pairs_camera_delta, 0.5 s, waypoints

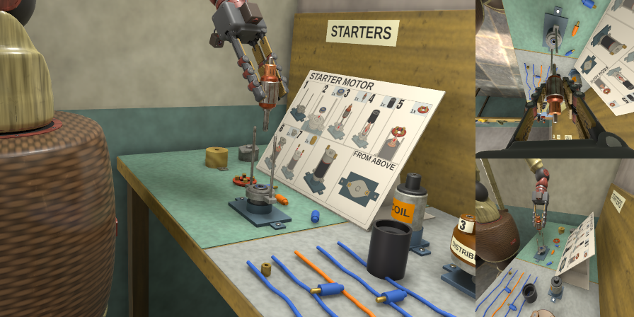R 56 -130 832, 35 91 -23, 75 -12 65, 37. Camera 347, 6 -96 -27

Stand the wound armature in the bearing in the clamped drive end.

position x=-5 y=+89 z=+23 rotation rx=+0.2 ry=+0.4 rz=-0.1 grip=-10
